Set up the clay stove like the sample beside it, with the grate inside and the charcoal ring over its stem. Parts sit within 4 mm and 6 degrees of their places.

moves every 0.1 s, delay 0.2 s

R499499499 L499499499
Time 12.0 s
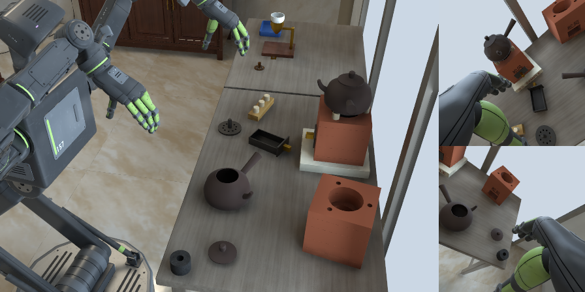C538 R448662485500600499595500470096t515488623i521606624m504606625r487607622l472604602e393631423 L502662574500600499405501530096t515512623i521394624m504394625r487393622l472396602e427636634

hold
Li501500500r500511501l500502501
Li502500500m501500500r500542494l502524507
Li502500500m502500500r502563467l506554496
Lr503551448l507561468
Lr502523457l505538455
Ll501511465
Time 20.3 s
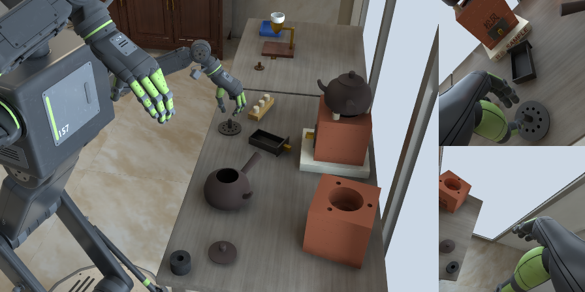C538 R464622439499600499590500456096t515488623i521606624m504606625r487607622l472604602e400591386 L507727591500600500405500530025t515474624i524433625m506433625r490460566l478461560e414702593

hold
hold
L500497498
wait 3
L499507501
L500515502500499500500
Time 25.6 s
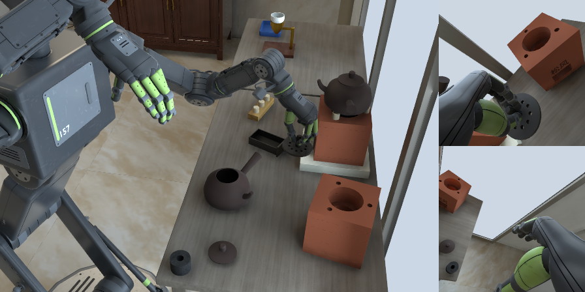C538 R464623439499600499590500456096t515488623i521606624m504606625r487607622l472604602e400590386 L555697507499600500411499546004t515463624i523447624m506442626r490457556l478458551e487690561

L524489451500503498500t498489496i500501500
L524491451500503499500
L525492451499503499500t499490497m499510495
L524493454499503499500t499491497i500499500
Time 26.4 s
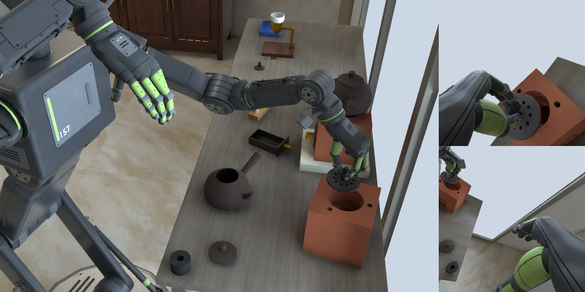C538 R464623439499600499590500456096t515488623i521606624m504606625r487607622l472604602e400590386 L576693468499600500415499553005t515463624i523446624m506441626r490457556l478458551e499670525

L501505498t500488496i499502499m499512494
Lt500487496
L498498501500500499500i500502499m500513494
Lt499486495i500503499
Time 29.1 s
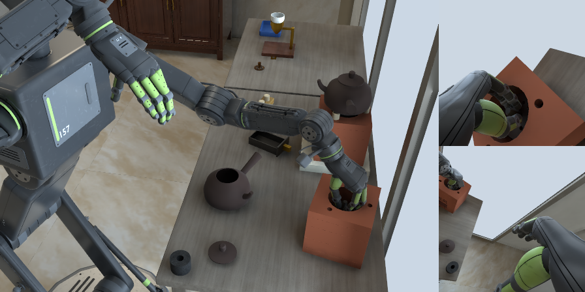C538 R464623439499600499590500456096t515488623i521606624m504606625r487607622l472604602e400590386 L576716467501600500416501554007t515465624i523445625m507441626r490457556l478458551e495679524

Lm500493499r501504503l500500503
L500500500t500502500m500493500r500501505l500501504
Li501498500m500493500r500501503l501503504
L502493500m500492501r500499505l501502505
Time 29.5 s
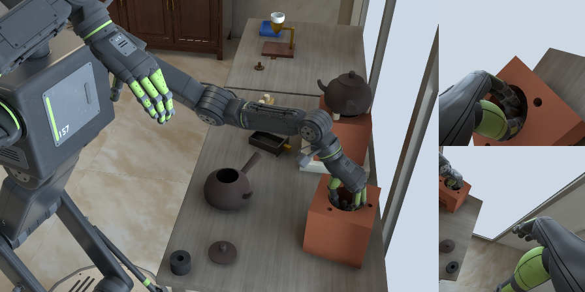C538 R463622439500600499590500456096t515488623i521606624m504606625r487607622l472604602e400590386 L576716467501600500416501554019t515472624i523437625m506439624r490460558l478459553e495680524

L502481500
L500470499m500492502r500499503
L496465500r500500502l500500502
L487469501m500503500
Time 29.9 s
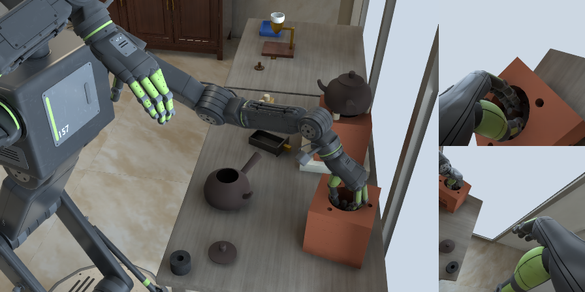C538 R464623439499600499590500456096t515488623i521606624m504606625r487607622l472604602e400590386 L576711467501600500416501554022t515471624i524436625m506433625r490459564l478461558e496677524

L474479501m500505500
L461488500r500501501
L453489499
L449490497
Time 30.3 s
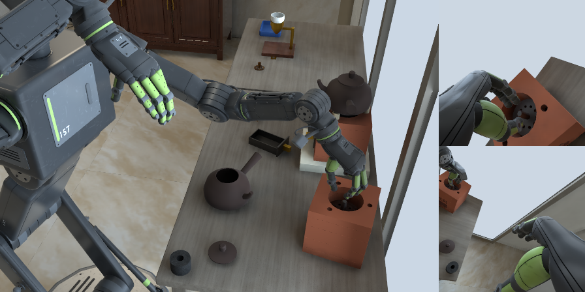C538 R464623439499600499590500456096t515488623i521606624m504606625r487607622l472604602e400590386 L569701466501600500416501554021t515471624i524436625m506434625r490459565l478461560e495681528

L447491496500500501500
L446493495
L446495494
L446498492
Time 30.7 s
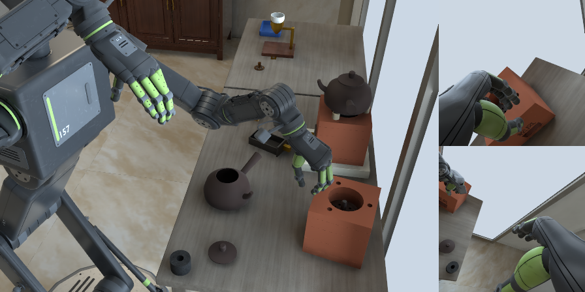C538 R464623439499600499590500456096t515488623i521606624m504606625r487607622l472604602e400590386 L547697465501600500416501554020t515471624i524436625m506435626r490460566l478461560e490690532

L447503489500500501500
L449509486
L452515484e488512496
L454520483e491509499
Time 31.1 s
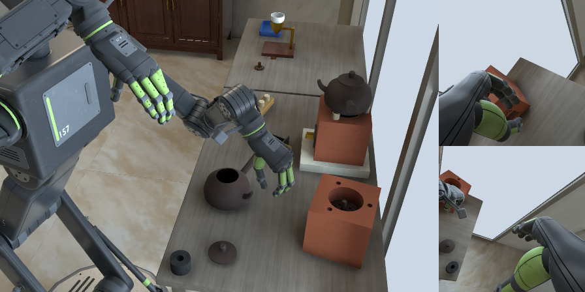C538 R464623439499600499590500456096t515488623i521606624m504606625r487607622l472604602e400590386 L524697461501600500416501554020t515471624i524436625m506435626r490460566l478461560e484698530

L455522484e493508500
L454523485e492508499
L454522486e493506498
L454523486e494504496
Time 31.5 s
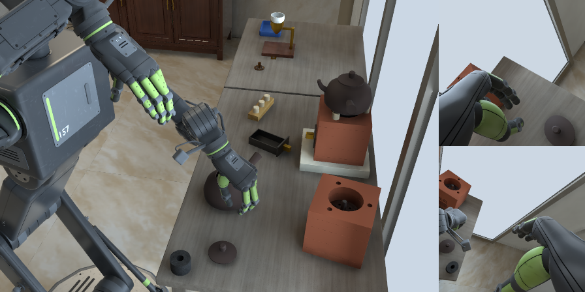C538 R464623439499600499590500456096t515488623i521606624m504606625r487607622l472604602e400591386 L505706453501600500416500554020t515471624i524436625m506435626r490460566l478461560e480701529

L455523487e496502494
L457522488e492505492
L462520490e487510491
L471520493e486511495
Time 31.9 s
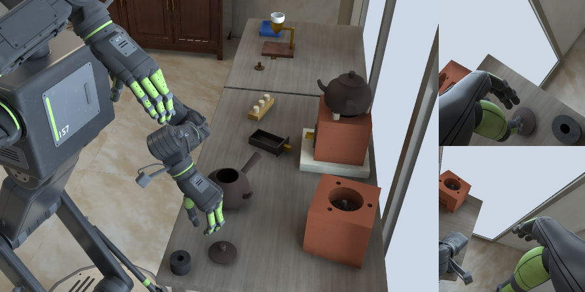C538 R464623439499600499590500456096t515488623i521606624m504606625r487607622l472604602e400590386 L485717447501600500416500554020t515471624i524436625m506435626r490460566l478461560e477703527

L483521497
L493516499
L498508501
L500501501499500500500
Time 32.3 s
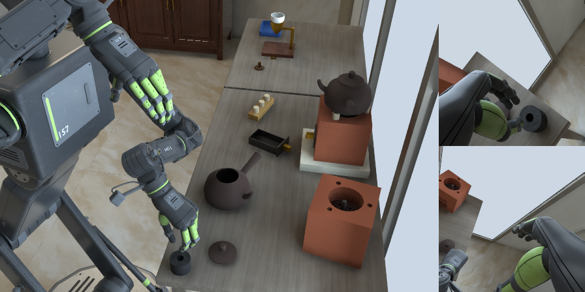C538 R463623439499600500590500456096t515488623i521606624m504606625r487607622l472604602e400590386 L474726444500600500416500554020t515471624i524436625m506435626r490460566l478461560e472707526

hold
L499498501
Lt500512500i500488500m500488500
Lt500524500i500476500m500477500
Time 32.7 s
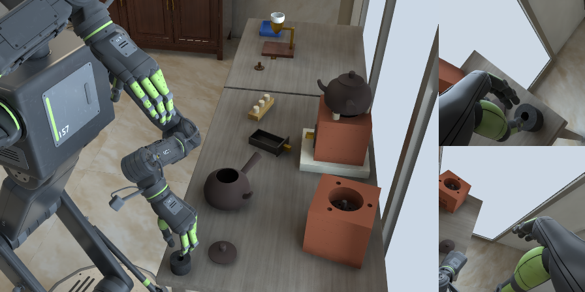C538 R464623439499600499590500456096t515488623i521606624m504606625r487607622l472604602e400590386 L474727444500600500416500554020t515471624i524436625m506435626r490460566l478461560e472707526

Lm500479500
hold
hold
hold
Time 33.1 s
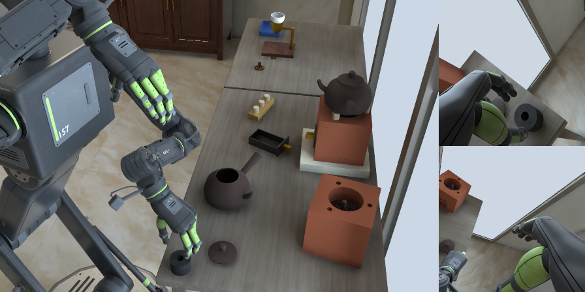C538 R464623439499600499590500456096t515488623i521606624m504606625r487607622l472604602e400590386 L474727444500600500416500554064t515492625i524414625m506414626r490460566l478461560e472707526

hold
hold
L501505501
L502516501499499501500
L502524502499498501500
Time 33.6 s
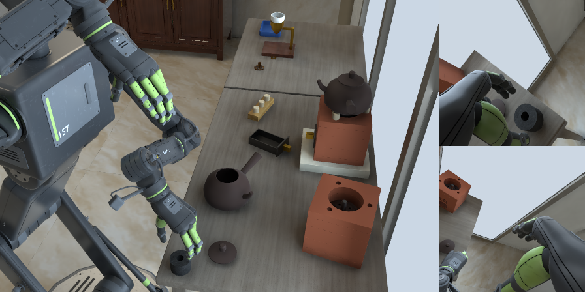C538 R464623439499600499590500456096t515488623i521606624m504606625r487607622l472604602e400590386 L474727444500600500416500554068t515495624i524412625m507412626r490460566l478461560e472707527

L501524502
L500517501
L500507501
L499501501
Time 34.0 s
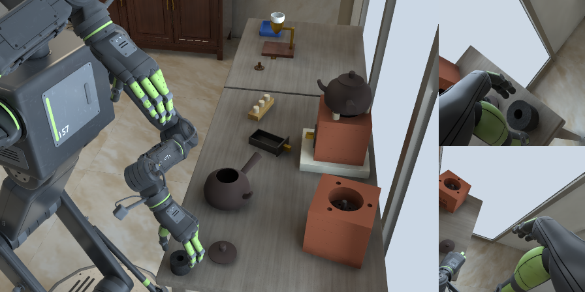C538 R464623439499600499590500456096t515488623i521606624m504606625r487607622l472604602e400590386 L475737444499600499415500552068t515495624i524412625m507412626r490460566l478461560e469710530

hold
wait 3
L499499502
hold
hold
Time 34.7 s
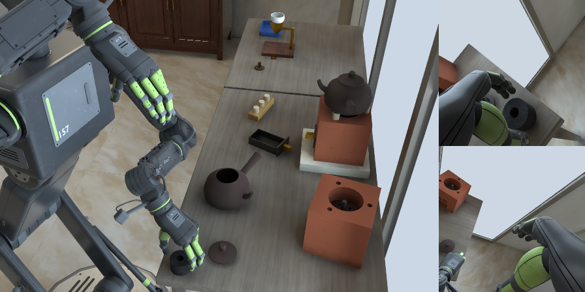C538 R464623439499600499590500456096t515488623i521606624m504606625r487607622l472604602e400590386 L475738444499600499415500552068t515495624i524412625m507412626r490460566l478461560e469710531

hold
Lt500487500i500513501m500512500
hold
Lt500488500i500511500m500511500
Lt500497499i500501499m500502499l501500499
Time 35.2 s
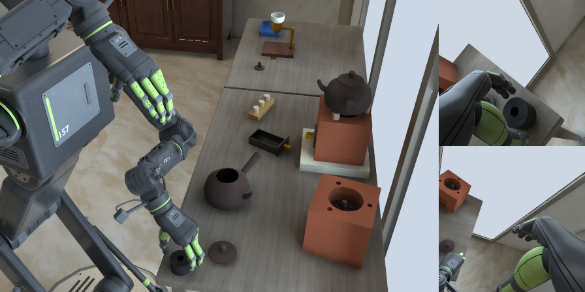C538 R464623439499600499590500456096t515488623i521606624m504606625r487607622l472604602e400590386 L475738444499600499415500552055t515489625i524419626m507418626r490460566l478461560e469710531

Lt501493499i499502499m500503499r500500498l501500498
Lt501489498i499503499m500504498r500500497l501500497
Li499504500r500500497
Lt500489499i500506500m500507499r500500497l501500497
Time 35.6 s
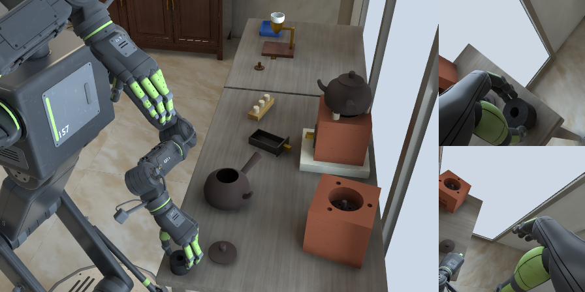C538 R464623439499600499590500456096t515488623i521606624m504606625r487607622l472604602e400590386 L475738444499600499415500552046t515484624i524423625m506422625r490460565l479461559e469710531

L500492501r500500497
L500480501r500500497l501500498
L504473502r500500497l500500498e511492493
L514474504
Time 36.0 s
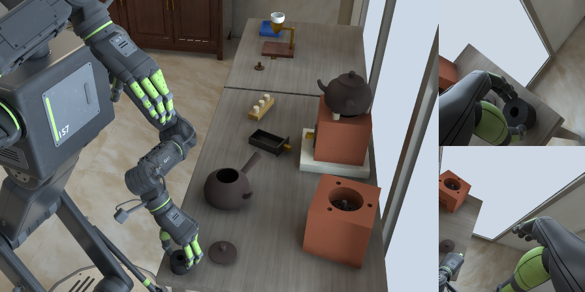C538 R464623439499600499590500456096t515488623i521606624m504606625r487607622l472604602e400590386 L475736444499600499415500552045t515483624i524424626m507423626r490460561l479461555e469709530

L527476506r500499497l500500498
L538476508
L545475510
L548475510501500500500r499499499l500499499
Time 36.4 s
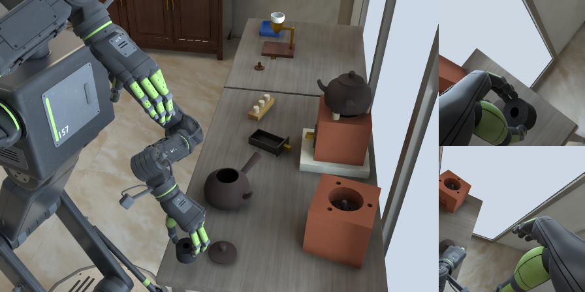C538 R464623439499600500590500456096t515488623i521606624m504606625r487607622l472604602e400591386 L483725446499600499415500552045t515483624i524424626m507423626r491460558l479461553e477704530

L548474510
L548473511
L547472511500501499500r500498499l500499499e521477509
L546471511
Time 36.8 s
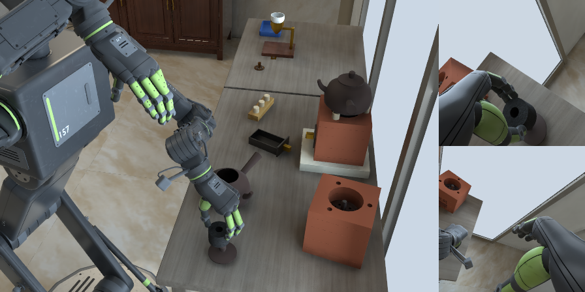C538 R464623439499600499590500456096t515488623i521606624m504606625r487607622l472604602e400591386 L505714450499600500415499552045t515483624i524424626m507423626r490459557l479460552e485696533

L545469512
L544468512
L545471513
L547477513
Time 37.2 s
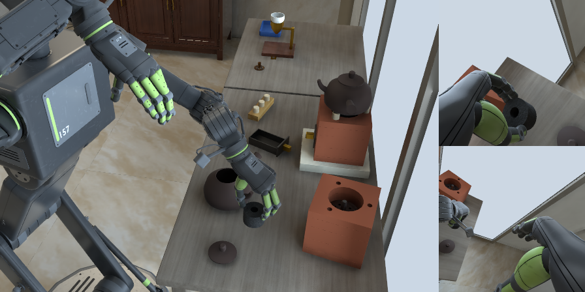C538 R464623439499600499590500456096t515488623i521606624m504606625r487607622l472604602e400590386 L525702455499600500415500553045t515483624i524424626m507423626r490457556l478459551e493686536

L550483512500500499500
L552488512
L553492512
L553496512500500499500
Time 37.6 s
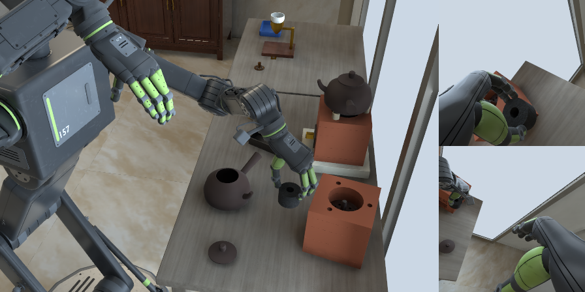C538 R464623439499600499590500456096t515488623i521606624m504606625r487607622l472604602e400590386 L547693460499600500415500553045t515483624i524424626m507423626r490457556l478459551e498677536

L550499510
L544500509
L532505506
L519512504
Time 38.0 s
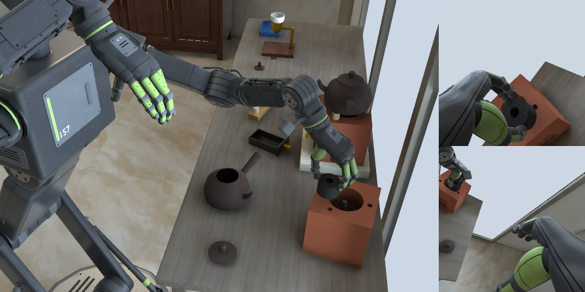C538 R464623439499600499590500456096t515488623i521606624m504606625r487607622l472604602e400590386 L569692466499600499415500553045t515483624i524424626m507423626r490457556l478459551e501668531

L508512502
L501506501
hold
hold
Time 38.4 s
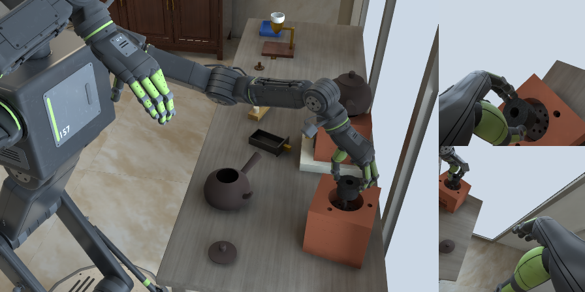C538 R464623439499600499590500456096t515488623i521606624m504606625r487607622l472604602e400590386 L577696467500600499415500553045t515483624i524424626m507423626r490457556l478459551e501667529

hold
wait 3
L498499500
hold
hold
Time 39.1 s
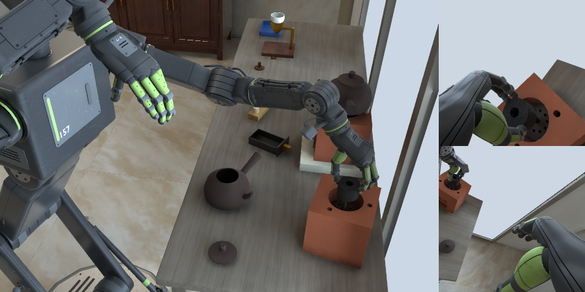C538 R464623439499600499590500456096t515488623i521606624m504606625r487607622l472604602e400590386 L577697467500600499415500553045t515483624i524424626m507423626r490457556l478459551e501667529

L499498500500501500500
L499499500
L499503500
L498509501
L498513501
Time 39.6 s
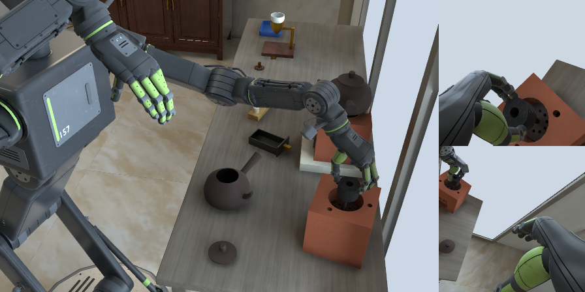C538 R464623439499600499590500456096t515488623i521606624m504606625r487607622l472604602e400590386 L577697467500600499416500554045t515483624i524424626m507423626r490457556l478459551e501668529

L499514501
L499515500
L499515500
L499514500
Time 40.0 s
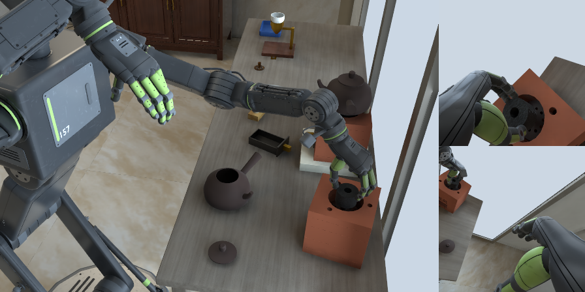C538 R464623439499600499590500456096t515488623i521606624m504606625r487607622l472604602e400590386 L577704467500600500416500554045t515483624i524424626m507423626r490457556l478459551e500671529

L498512500
L498507500
L499501500
L499499501
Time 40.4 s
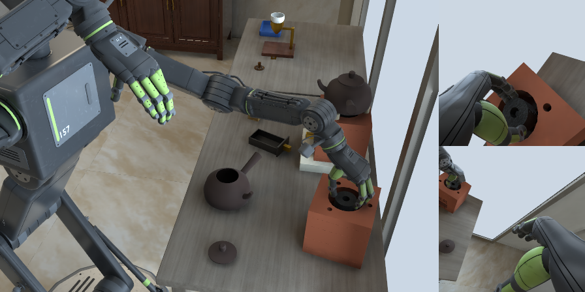C538 R464623439499600499590500456096t515488623i521606624m504606625r487607622l472604602e400590386 L577710467500600500416500554045t515484624i524424626m507423626r490457556l478459551e499673529

hold
Lt500491499i499503499m500504499l500499500
Lt500497500i500501500m500501500l500499500
Lt500501500i500499500m500499500l500501500
Lt500503500i500497500m500497500l500501500
Lt500503500i500496500m500496500
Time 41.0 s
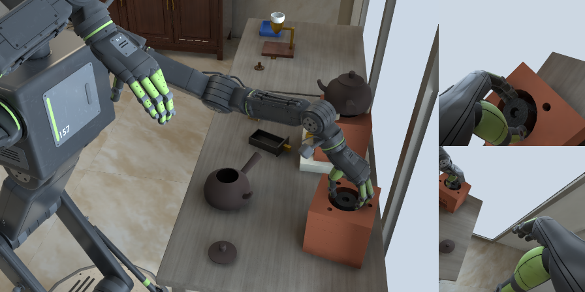C538 R464623439499600499590500456096t515488623i521606624m504606625r487607622l472604602e400590386 L577710467500600499416500554046t515485625i524424626m507423626r490457556l478458551e499673529

hold
Lt500501500m500496500
Lm500495500
L499497500
